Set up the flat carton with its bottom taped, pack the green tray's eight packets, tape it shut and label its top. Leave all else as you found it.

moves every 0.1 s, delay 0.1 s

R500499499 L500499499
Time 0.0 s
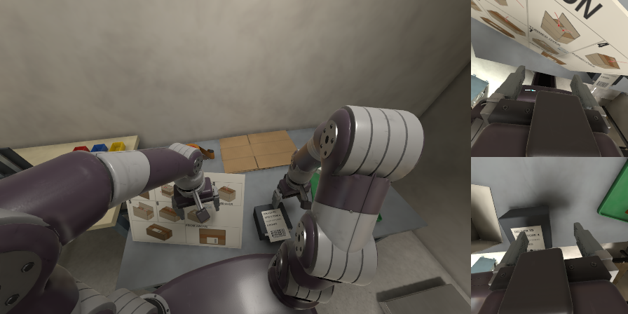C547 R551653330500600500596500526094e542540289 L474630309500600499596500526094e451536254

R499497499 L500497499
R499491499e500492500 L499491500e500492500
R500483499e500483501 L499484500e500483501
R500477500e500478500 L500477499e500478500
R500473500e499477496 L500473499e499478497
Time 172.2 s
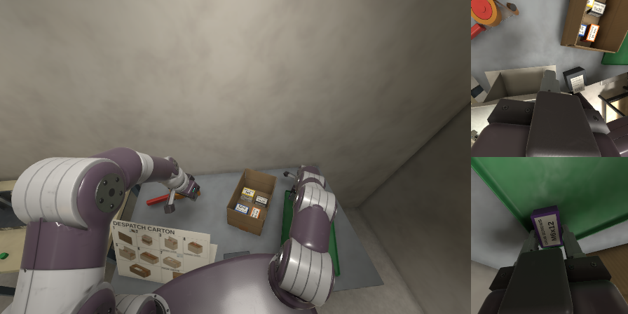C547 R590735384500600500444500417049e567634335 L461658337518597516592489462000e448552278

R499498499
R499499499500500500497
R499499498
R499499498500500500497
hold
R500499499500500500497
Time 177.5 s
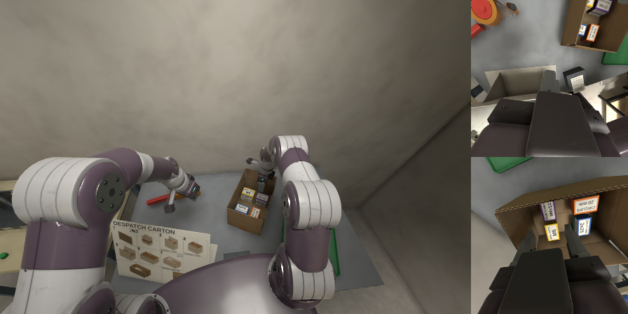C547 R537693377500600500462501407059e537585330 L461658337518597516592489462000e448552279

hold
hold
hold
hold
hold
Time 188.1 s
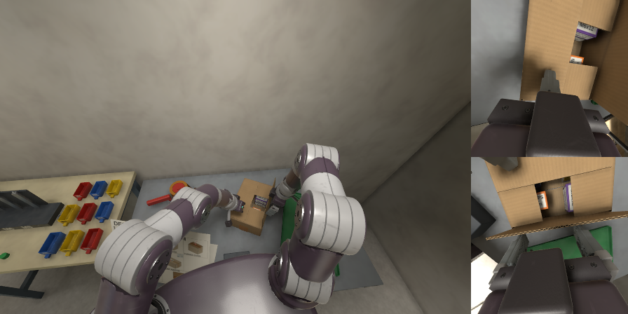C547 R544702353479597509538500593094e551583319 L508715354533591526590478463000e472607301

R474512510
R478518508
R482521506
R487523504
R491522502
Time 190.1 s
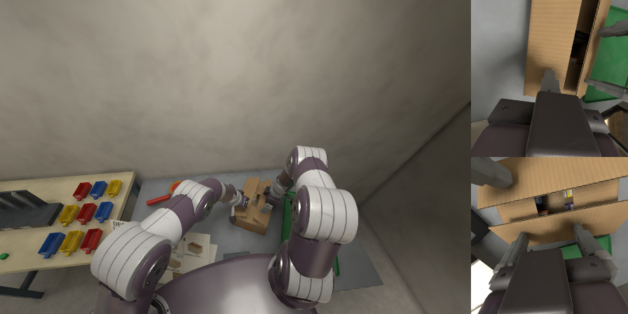C547 R541705357478597509538500593094e547589322 L511705355533591526590478463000e474599301

R510457494 L487457503
R506473496e502483491 L492472501e496475501
R502490499
hold
hold
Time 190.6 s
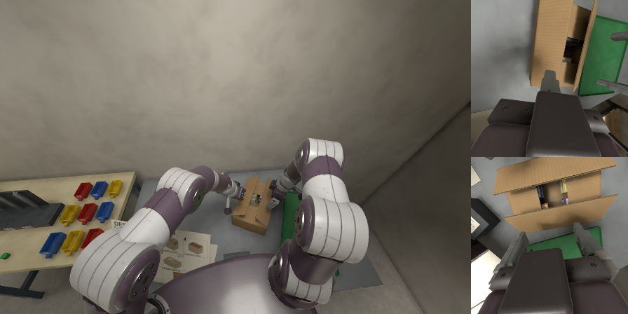C547 R545692356478597509538500593094e549577316 L508692357533591526590478463000e470586300

hold
hold
R499498497 L499498498
L499498498
hold
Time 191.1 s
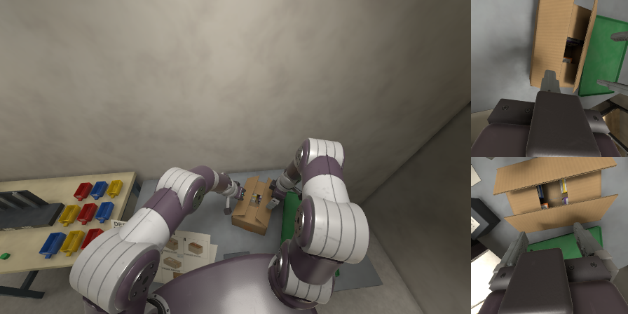C547 R545692356478597509538500593094e549577316 L507692357533591526590478463000e470586300

hold
hold
R530500507499505498487 L472493485500501503500
R560501515498509497475 L445485472499502506500
R571501518498509496500 L436481467498501507500
R572502518497508494488 L436480467498500508500
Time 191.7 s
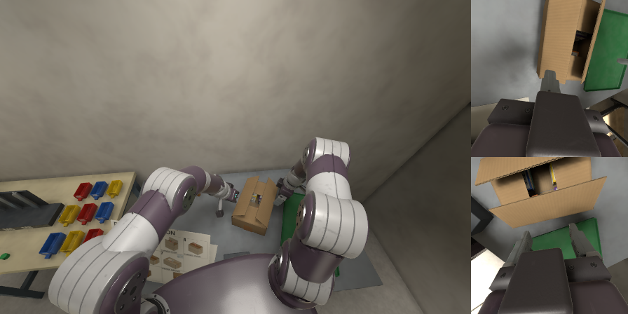C547 R558692359480598509543501590069e556579317 L496688351530592525590481462000e465580295

R573502518496508492500 L435479467497500508500
R573502518496507491500 L435478467497499507500
R573502517495506490500 L435478467496497507500
R569501515495505489500 L435479466495496507500
R543500509497503492500 L435479466495494507500
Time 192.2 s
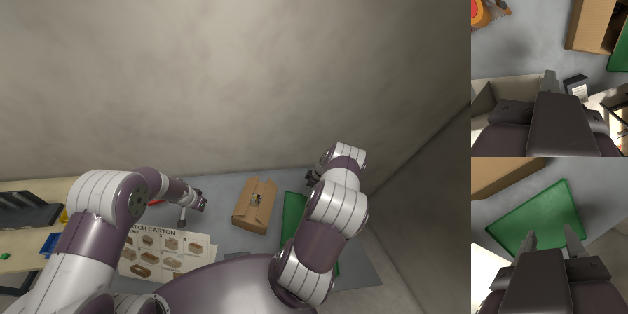C547 R597694369493600503555502584057e573590324 L462677335519596522593490464000e449564282

R515500503 L434479466495493507500
L433480465494492506500
L433482465493491505500
R499498499 L434484465493490505500
L435486465493489505500
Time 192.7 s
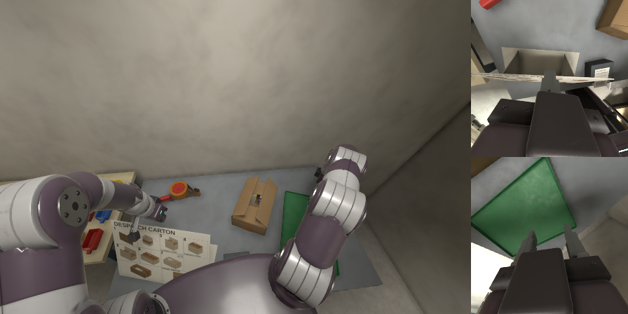C547 R608694372500600500557500582057e577595327 L428665318508598516597496476000e437553270

L434491465492489504500
L435500465492491503500
L444521469492495503500
L456536476493499503500
L474527486495501502500
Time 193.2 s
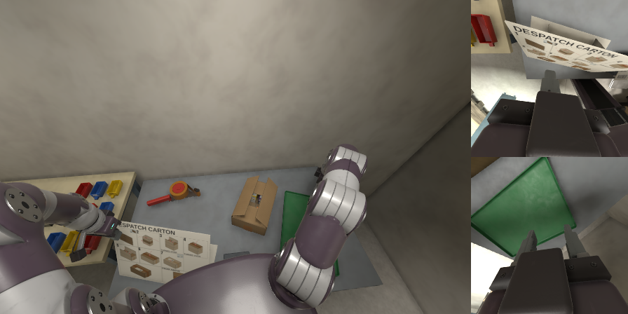C547 R608694372500600500557500582057e577595327 L395665301502600504600499492000e424553267

L491510494
hold
hold
hold
hold
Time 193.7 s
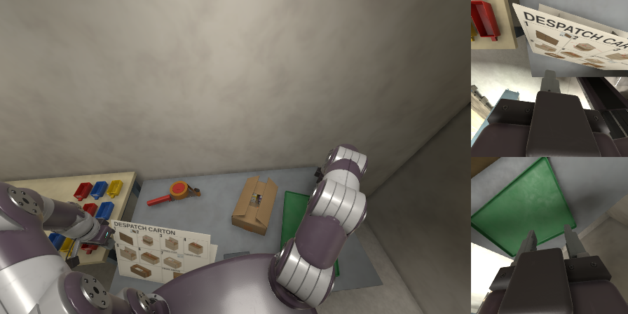C547 R608694372500600500557500582057e577595326 L389672298500600500600500491000e418558270

R499499500 L498501500
R499499501
hold
hold
hold
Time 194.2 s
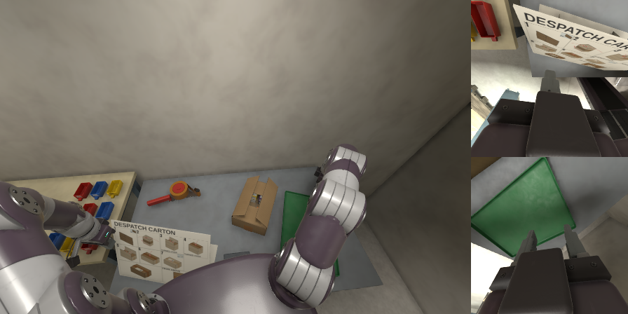C547 R608694372500600500557500582057e577595327 L389673298500600500600500491000e418558270

B499502504
B498507514
B496513529
B493520543
B490526555
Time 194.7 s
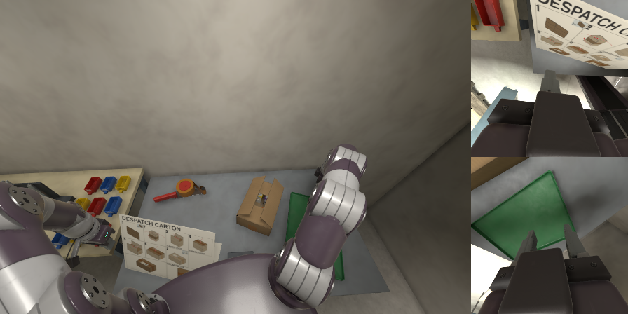C547 R607695372500600500557500582057e578595325 L388672297499600499600500491000e418558271

B488530564
B487532569
B487533572
B487532571
B488530566
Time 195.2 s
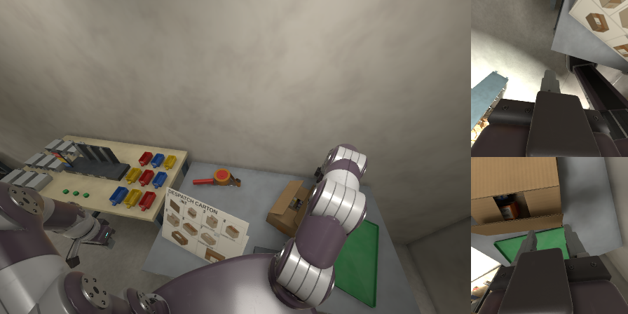C547 R609694372500600500557500582057e581595325 L389673298500600500600500491000e421558273

B490527558
B492522547
B494516534
B497509520
B500503509
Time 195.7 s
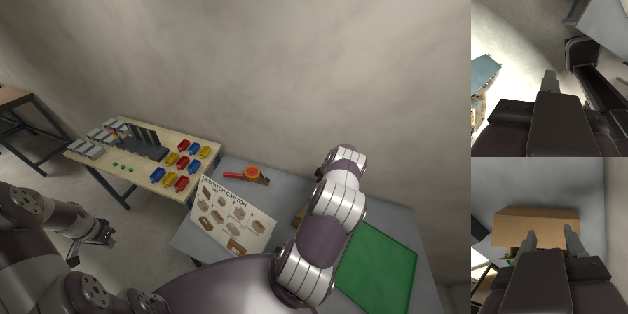C547 R609694373501600500557500582057e578595327 L389673298500600500600500491000e419558271

L503499501 B504502512
B509504526
B513507541
B517510553
B521512563
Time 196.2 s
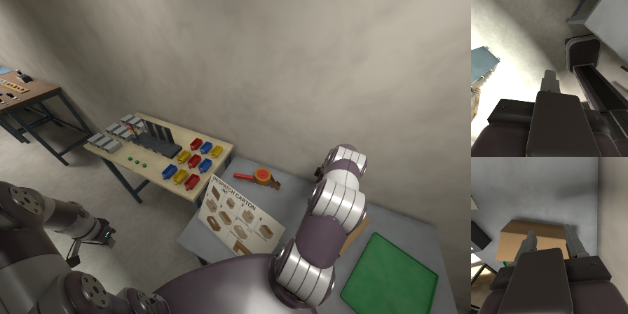C547 R607694373500600500557500582057e576595327 L388673298500600500600500491000e416558271

B523513569
B523514572
B522514571
B521513568
B519511561
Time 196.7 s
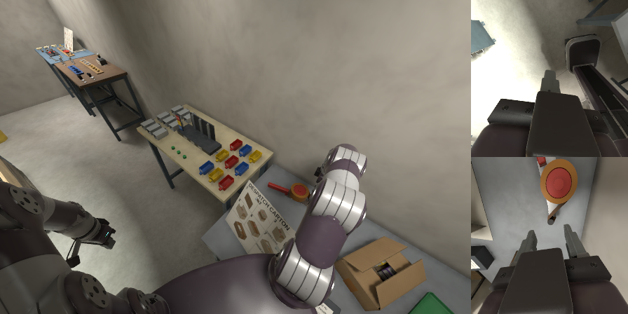C547 R608694372500600500557500582057e580595323 L388673298500600499600500491000e419558271

B516509550
B513507537
B508504524
hold
hold
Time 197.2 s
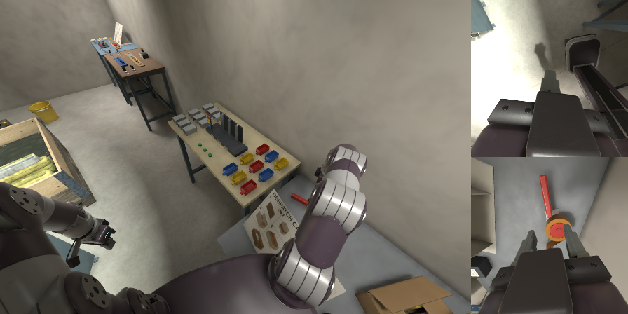C547 R609694372500600500557500582057e578595325 L389673297500600499600500491000e419558269

R501503498 B500500500
R498524500
R496547503
R496558504
R497557502
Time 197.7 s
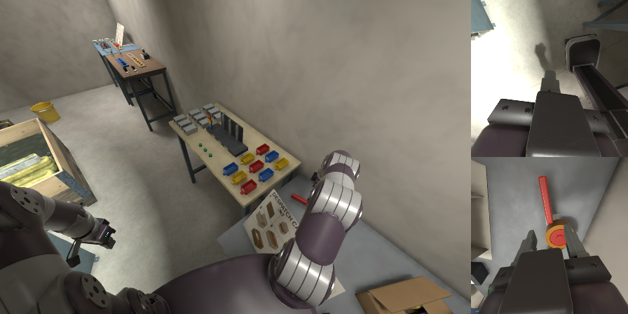C547 R608708373500600499557501582057e578603329 L389673298500600500600500491000e418558271

R498550500501499499500
R498543499
R499537499
R499531499501500500462
R500519500
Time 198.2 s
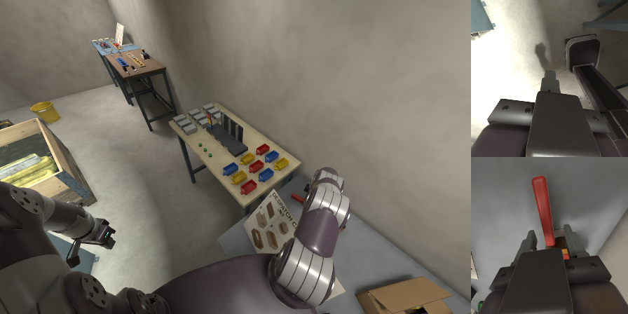C547 R607733374500600499556501583057e578627331 L388673298500600500600500491000e418558270

R500506500
hold
R499499499500500500490
R499499499500500500490
R500499499500500500490
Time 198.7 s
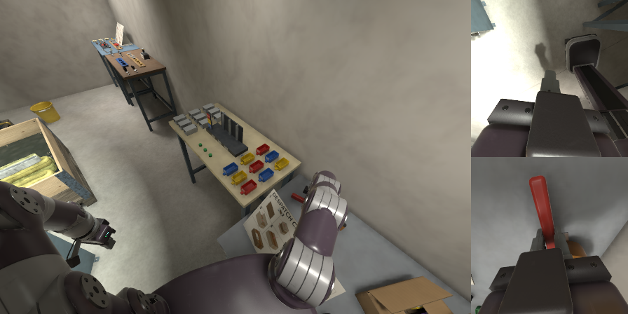C547 R607736374500600500556500583021e578632330 L388673298500600500600500491000e418558270

R500496499
R500492499
R500483499
R500472499
R500459499
R500456499
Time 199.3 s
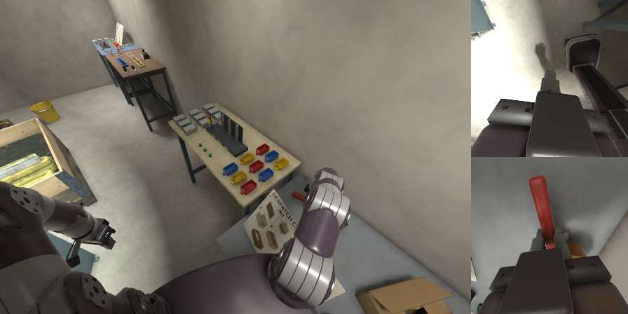C547 R606730373499600500557500582021e578626330 L388673298500600499600500491000e417558270

R500470499
R500488499
hold
hold
R500497499500500498500
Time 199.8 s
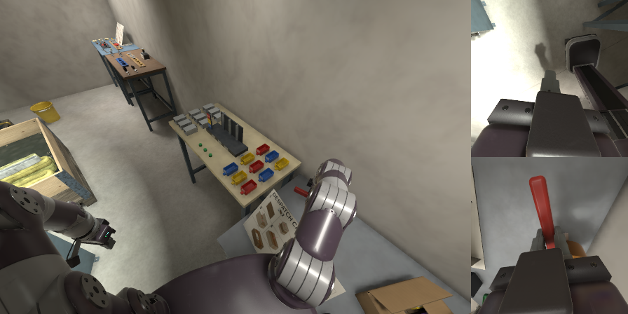C547 R607718374499600500556501583021e578615330 L388673298500600499600500491000e418558270

R499497498
R489487506507503495500 L510499512503504499519
R471468519519508489500 L530496536508510497500
R459455524525511488500e464441494 L541494550510513496532e510500507
R458455521523511493500 L540495549510513496500
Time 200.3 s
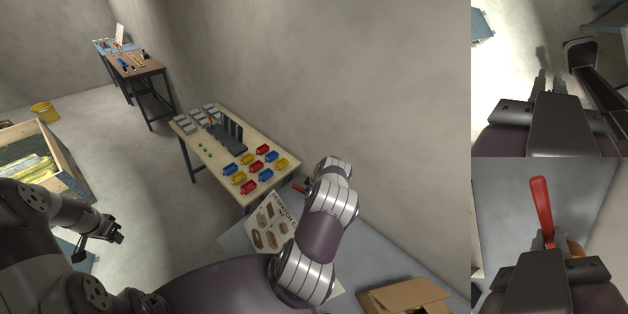C547 R601713378507599514560484578021e572605329 L394672305501600504599499484019e420558272

R464457519520510498500 L539495545510512496519
R463454521520510501500e471471483 L542494549511512496500e508502507
R457446525524511504500e469470480 L548492556512513495518
R454441526527512507500e470469482 L552492560513513495500
R453438525528511509500e473471482 L553492561513512494500
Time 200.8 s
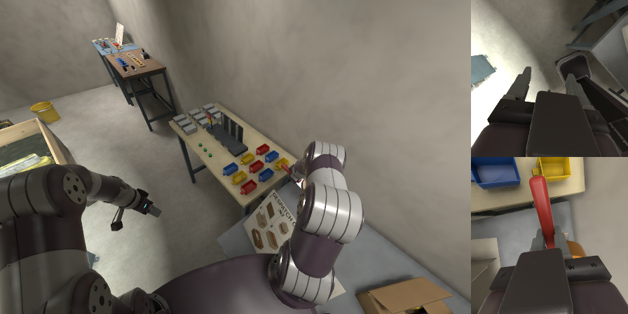C547 R579688390517584551574455550021e555584322 L418669333511597521592498462075e430559280

R451438525527508513500 L553491561513511494500
R452438526527506516500 L553490561513510494500
R451438526527505518500 L540492545510507495500
R450438525527503521500 L519496520
R448438524525496518500
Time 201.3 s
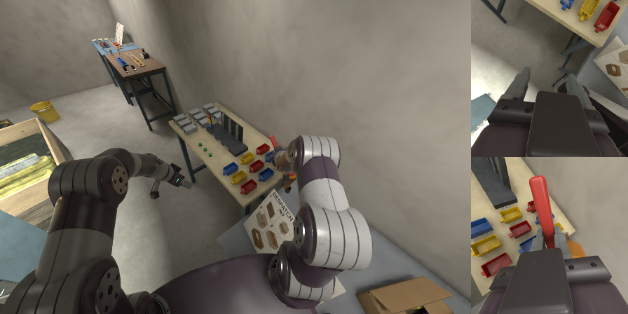C547 R553656404510552585592462513021e542571312 L444665363524590536584500445075e438566291

R445438524522487511500 L499498499502500499500
R442440524519481507500
R441444524516477508500
R438450525513474509500
R434457525510472509500
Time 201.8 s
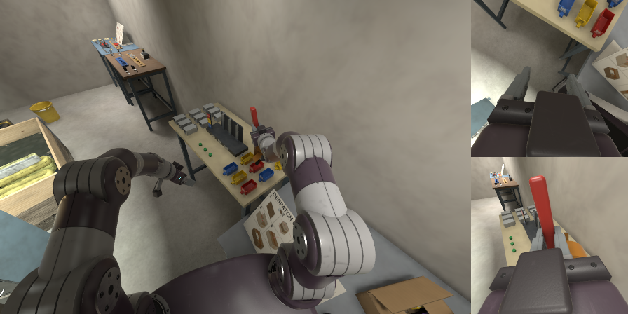C547 R523625418477516596595482525021e537569311 L445665365525589538583500445075e439567292

R435481523506471509500
R440512520502469509500
R455542512497470508500
R475562504493472506500
R492553499494481503500
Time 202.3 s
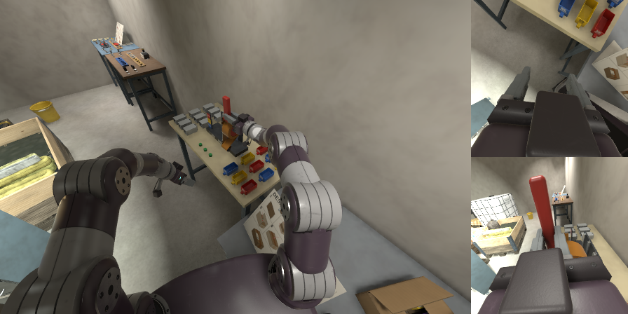C547 R490624429428500569569496572021e535585331 L446665365525589538583500445075e439567291

R501525497498492501500
R502502497
R500497497
hold
hold
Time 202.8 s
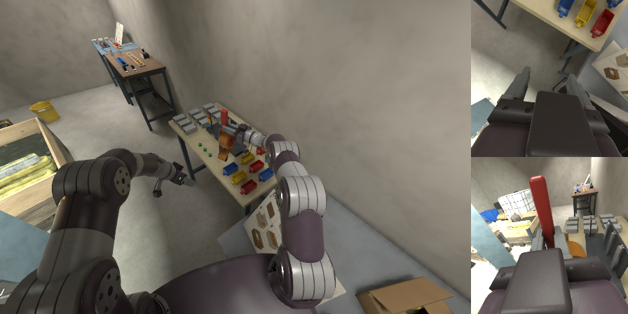C547 R488638429417501556556503583021e537599339 L446665364525589538583500445075e439567291

hold
R501500500501500501500 L501499500
hold
R501498498
hold
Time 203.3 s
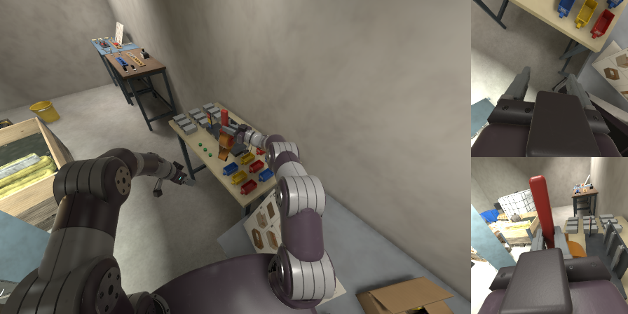C547 R488639429417500556556503583021e537600339 L446665365525589538583500445075e439567291

hold
B499500499
B494496495
B485491488
B475485479
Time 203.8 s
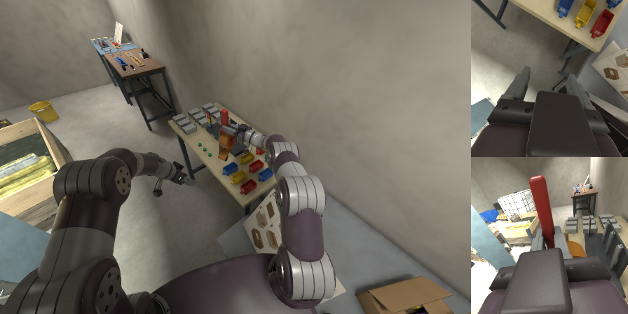C547 R489639429417501556556503583021e540600336 L446665364526589538583499444075e442566289

B465480471
B457475465
B451472460
B447469456
B444468453
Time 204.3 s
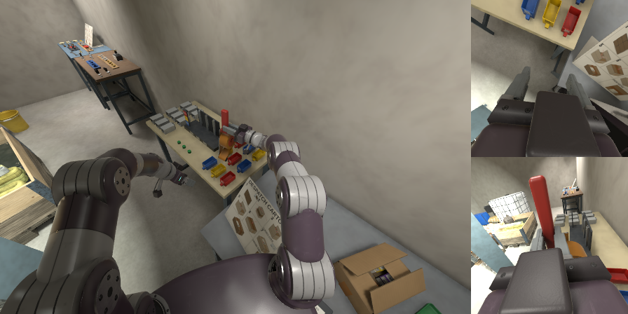C547 R488638429417500556556503583021e537599338 L446665364525589538583500444075e439566290

B443468452
B443469453
B447470456
B452473461
B459477466
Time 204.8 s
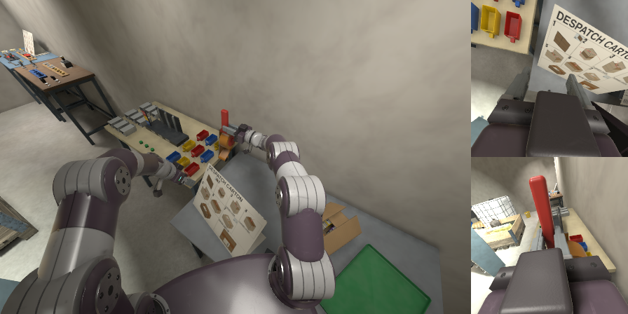C547 R488638429417500556556503583021e536600339 L445665365525589538583500445075e438567291

B467481473
B477486480
B487492488
B495496495
B495492494
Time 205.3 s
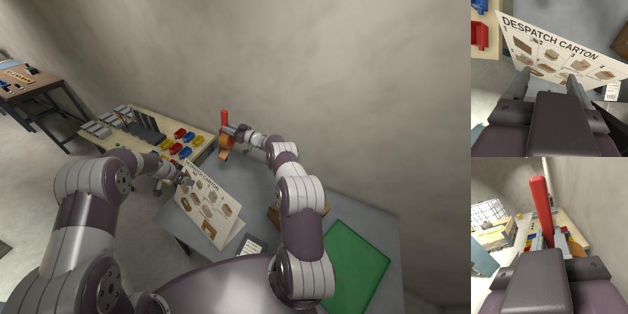C547 R487638430417500556556503583021e535600340 L445665366525589538583500445075e437567292

B490483486
B484473477
B479463469
B473456462
B469450457
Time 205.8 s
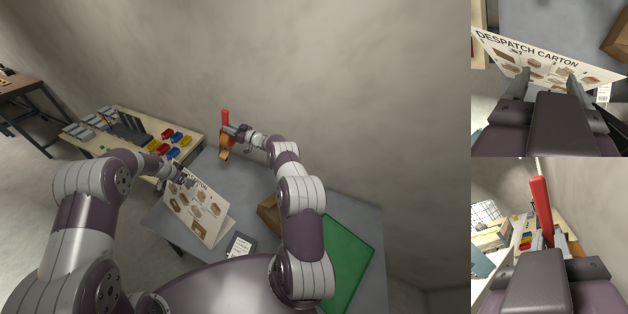C547 R490638429417501556556503583021e540600338 L447665364526589538583500444075e442566290

B467447454
B466445453
B466445452
B467447454
B469451457
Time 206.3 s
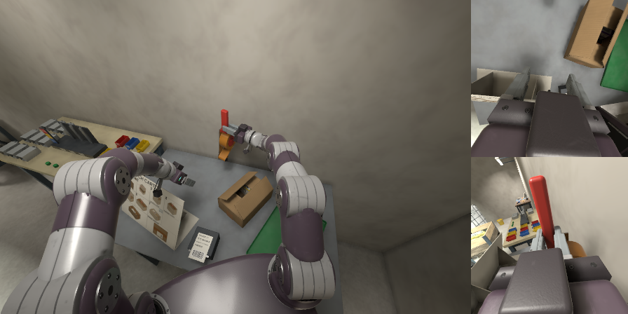C547 R488639429417500556556503583021e542600337 L446665364525589538583500445075e443566290

B473456462
B478463468
B483472475
B489482484
B495491493
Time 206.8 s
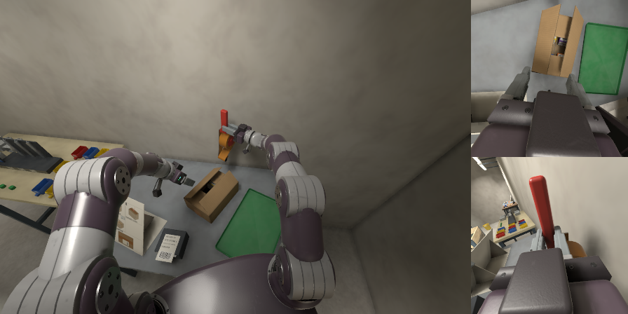C547 R487639430417500556556503583021e536600339 L444665365525589538583500445075e438567291

hold
hold
hold
hold
hold
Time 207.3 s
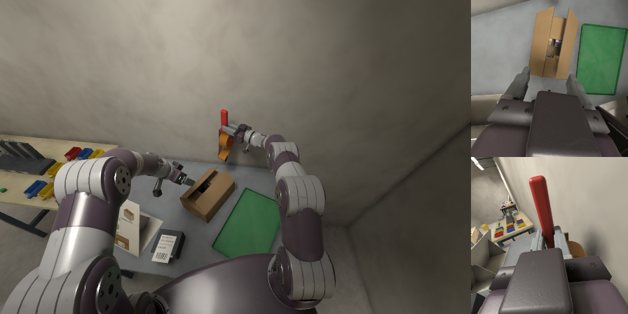C547 R488639429417501556556503583021e538600339 L446665365525589538583500445075e440567291

hold
hold
hold
hold
R502518498 L501522499
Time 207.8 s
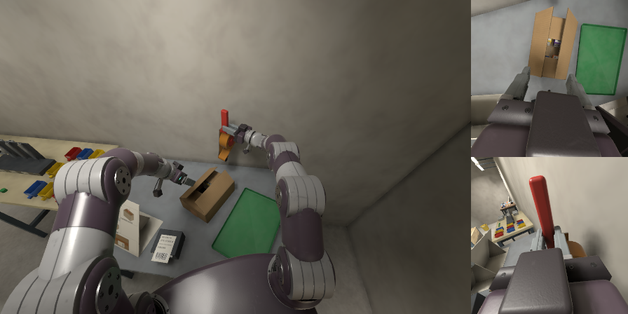C547 R488639429417500556556503583021e537600339 L446665365525589538583500445075e439567291

R505537497 L502546499
R507548498500501501500 L502557500
R506542499500501501500 L502556500
R503526498 L502555498
R501507497 L501553498501500500500
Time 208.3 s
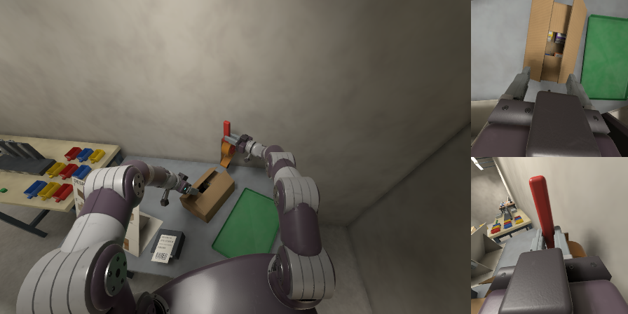C547 R490657429417499556556504583021e538615341 L447687365525589537583499444075e438582298

L501546497
L500537497
L499530498
L500526498
L500521498
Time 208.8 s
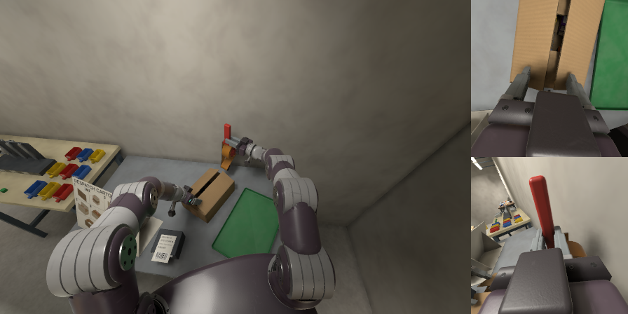C547 R491659429417500556556504583021e538617342 L447710365526589538583500444074e438602302

L500516498
L500511498
hold
hold
hold
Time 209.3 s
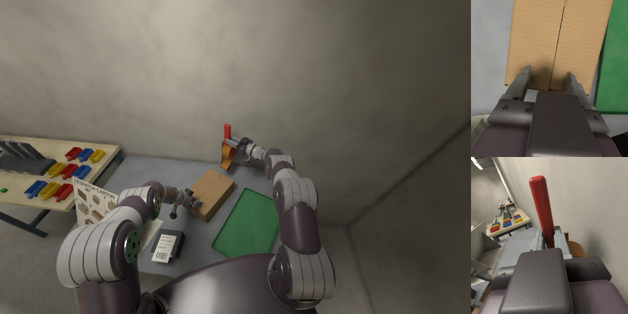C547 R491659429417500556556504583021e538617342 L447715366526589538583500444074e438607303

hold
hold
R499496498
hold
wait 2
R500519496500500500500
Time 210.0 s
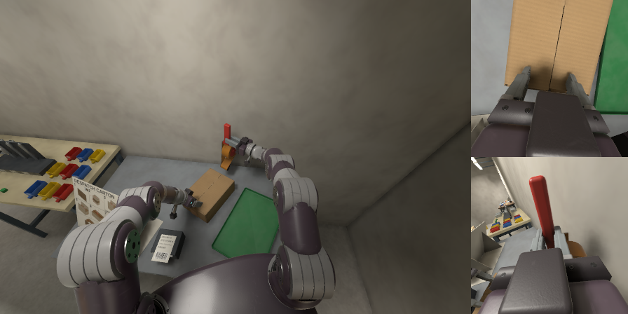C547 R491659429417500556556504583021e538617342 L447715366526589538583500444074e438607303

R499538493499500500500
R497543491
R494533489
R491520484
R488504482
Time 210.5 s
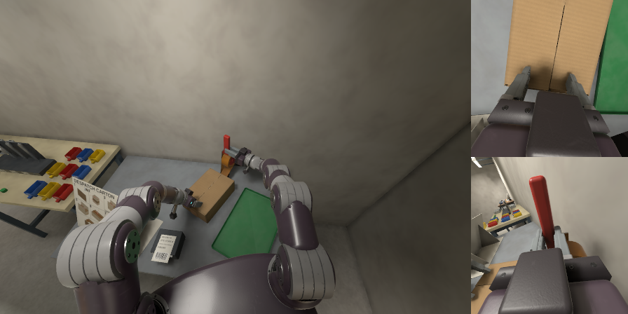C547 R489676425417500556556505583021e537630341 L447715366526589538583500444074e438607303

R490488486500500500500
R493477490498499501500
R492470489500499500500
R488471483504499498500
R478478469509499494500
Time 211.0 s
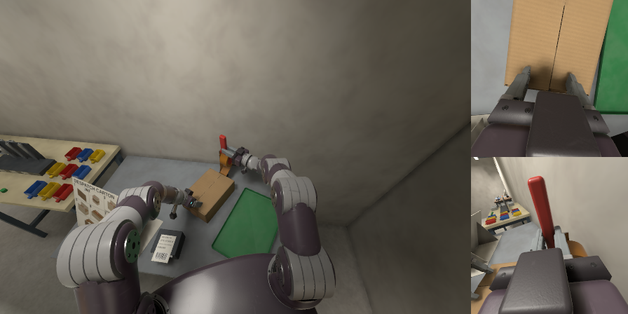C547 R485667419418501558557494582022e535618339 L447715366526589538583500444074e437607303

R470486457514499491500
R468496453513498491500
R471503457510498493500 L500503498500500500460
R480506471508499495500 L498497502500500497460
R488506484506499495500 L494491510499500492460
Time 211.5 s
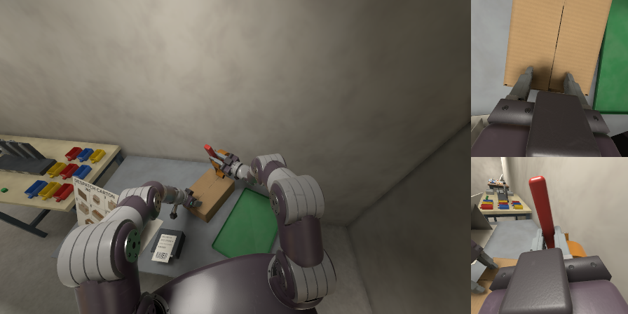C547 R472663400418500558554464576021e527605331 L447715366527589538583499444048e438608304

R492507488505499496500 L488488530499499483466
R492508486505499496500 L482491544499498475500
R490509484505499495500 L481500540498498477500
R490509484505499496500 L485508527498499484500
R493508486504499497500 L493509514500499491500
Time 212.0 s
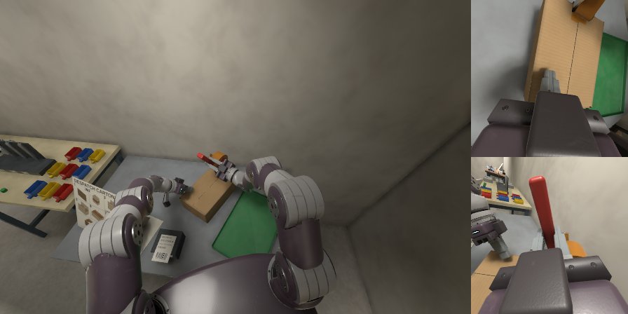C547 R467665393418500558550449570021e523605327 L440713383554576536579470446000e426620311

R495506489502499498500 L498507504
R498504493
hold
hold
R493505489500500499500e496500493
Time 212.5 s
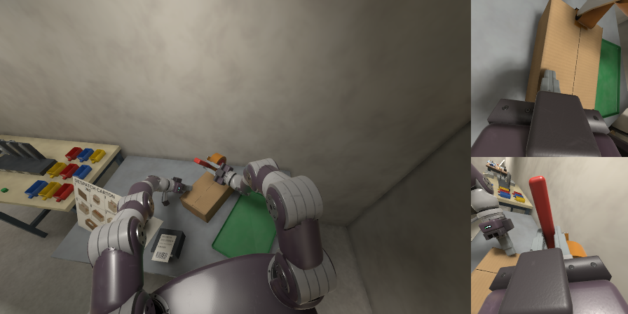C547 R465666391418499557547444568021e521606327 L439714386558573536577465447000e422630313

R485507475502500498500e489501486
R475509461502500497500
R467510451503499496500 L500504501
R463510445503499497500
R462509444503499497500
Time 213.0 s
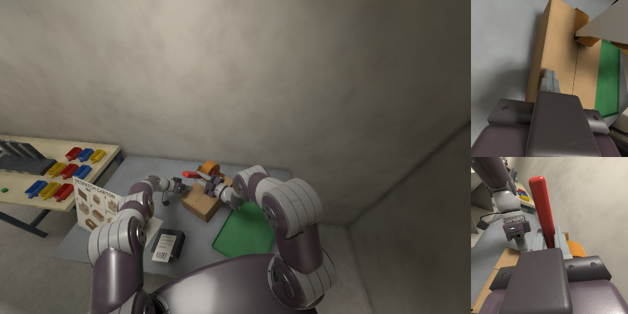C547 R453670373419500558544434561021e513606319 L439715386558573536577465447000e422630313

R462510443503498497500
R462510442503498497500
R463510444503499497500
R464509446502499498500
R468507452501498499500
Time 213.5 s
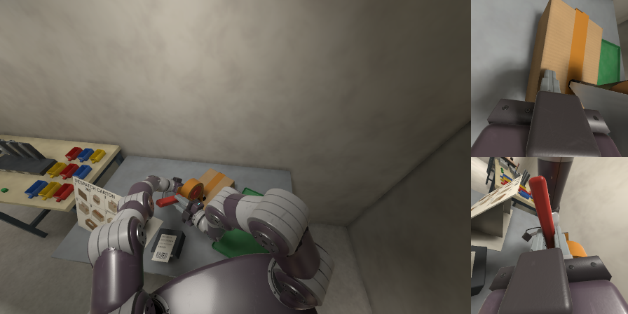C547 R431674341419499558538424552021e493608297 L439714386558573536577465447000e423630313

R473505459500498499500
R479506469499499500500
R486508479499499500500
R496507495
R505508508
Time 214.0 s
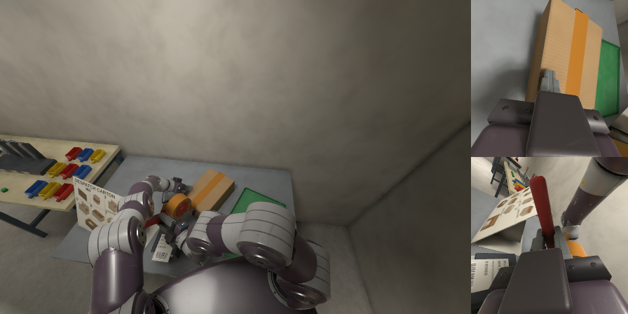C547 R421677326418500557536423553021e487611287 L439714386558573536577465447000e423630313

R508510510502500499500
R505512506
R502514503
R502515503
R502514502
